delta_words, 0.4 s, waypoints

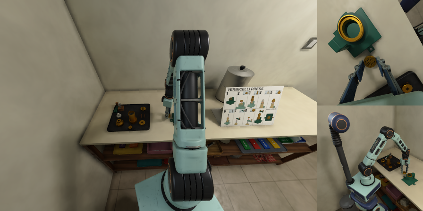R 74 642 549, 0 100 1, -34 1 -94, 44. Base. Head -22 45. Camera 1498, 0 71 71, 100 0 0

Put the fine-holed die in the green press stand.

R right 46 up 89 near 8 ccw 13 close 12
